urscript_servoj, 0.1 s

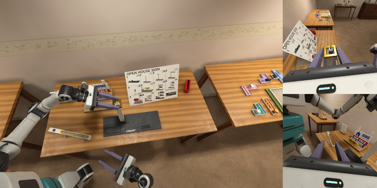R joints 65 37 -72 90 -40 68 100, 392 25 212, -41 86 -31, 90 43 1, 46. L joints 52 48 -24 107 -109 69 12, 607 202 321, 69 -52 -51, -51 -84 17, 53. Torso joints 286. Base. Camera 498 -139 1008, 33 38 -87, 78 -63 2
servoj([1.1402, 0.6479, -1.2611, 1.5714, -0.6968, 1.1837, 1.7409]) # right
rq_move(162) # right
servoj([0.8989, 0.8380, -0.4242, 1.8640, -1.9018, 1.2050, 0.2026]) # left
rq_move(150) # left
set_torso([0.286])
set_base([0.000, 0.000, 0.0000])

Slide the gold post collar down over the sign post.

servoj([0.9119, 0.8290, -0.4363, 1.8633, -1.9143, 1.2139, 0.2101]) # left
rq_move(169) # left
set_base([0.000, 0.000, -0.0002])
